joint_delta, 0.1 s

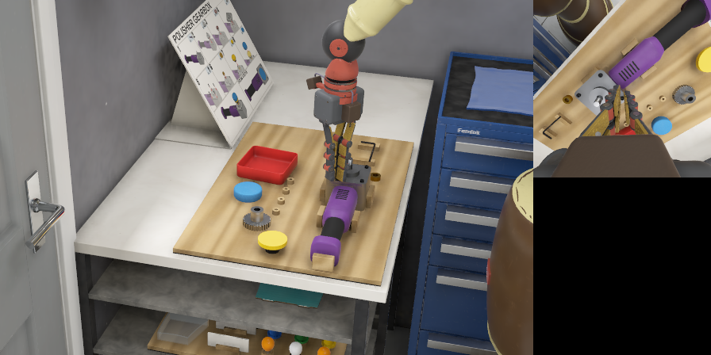R joints 6 9 32 101 0 38 -145, 532 -52 96, 0 0 -100, 66 75 0, 8. Torso joints 258. Base. Camera 385 1549 943, 15 -87 -48, -98 -19 2

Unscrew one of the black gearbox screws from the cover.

R500501500500500501502513 B500500500
